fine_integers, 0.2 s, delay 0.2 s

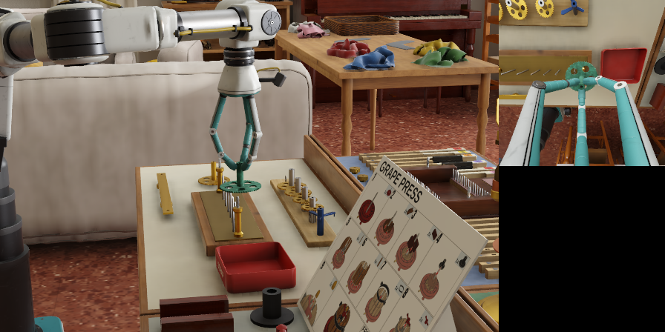R 508 -403 184, 0 0 -100, -60 -80 0, 9, tips 0 -11 199, 9 4 199, -11 6 199. Camera 84 -1965 616, 26 93 -26, 96 -28 -2
50821,-40258,18388,-29746,10009,85,904,0,-1072,19913,869,374,19939,-1094,622,19907

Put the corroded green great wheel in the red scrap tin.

49474,-52658,18176,-29808,10037,69,0,0,-333,19684,-85,-310,19542,-88,11,19484
